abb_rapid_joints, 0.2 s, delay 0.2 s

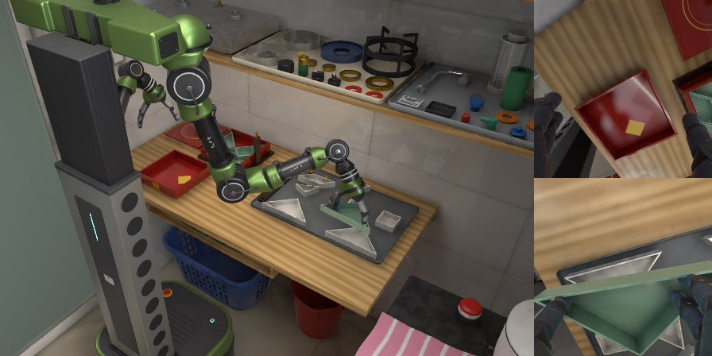R joints 47 9 102 -31 -85 -131, 361 -610 132, 1 0 -100, 20 98 0, 110, tips 0 -65 147, 12 67 147, -12 58 149. L joints 19 -14 143 32 -100 139, 362 254 217, 0 0 -100, 81 -58 0, 126, tips 0 75 145, 12 -74 147, -12 -74 147. Torso joints 688. Base. Camera -796 -1097 1183, 66 47 -59, 57 -82 -1
T_ROB_R: MoveAbsJ [47.4,9.4,102.0,-31.4,-85.4,-130.6], vmax, fine, tool0;
T_ROB_R: g_MoveTo 110.3;
T_ROB_R: Set_thumb [0.0,-64.8,146.8];
T_ROB_R: Set_index [11.5,67.0,147.0];
T_ROB_R: Set_middle [-11.5,58.1,149.1];
T_ROB_L: MoveAbsJ [18.8,-14.5,142.8,32.1,-100.4,139.4], vmax, fine, tool0;
T_ROB_L: g_MoveTo 126.1;
T_ROB_L: Set_thumb [0.0,75.2,145.4];
T_ROB_L: Set_index [11.5,-74.1,146.5];
T_ROB_L: Set_middle [-11.5,-74.1,146.5];
Set_torso [687.9];
Set_base [0.0,0.0,0.0];

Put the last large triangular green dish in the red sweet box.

T_ROB_R: MoveAbsJ [35.7,-4.9,116.4,-41.4,-104.1,-105.3], vmax, fine, tool0;
T_ROB_R: g_MoveTo 126.1;
T_ROB_R: Set_thumb [0.0,-100.0,128.9];
T_ROB_R: Set_index [11.5,72.4,145.3];
T_ROB_R: Set_middle [-11.5,107.9,122.8];
